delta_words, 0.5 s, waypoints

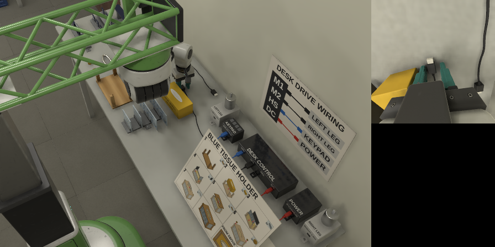R -7 1354 1289, 0 100 0, 90 0 43, 36. Base. Camera 1370, 0 79 62, 100 0 0

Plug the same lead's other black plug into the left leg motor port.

R down 1 close 36
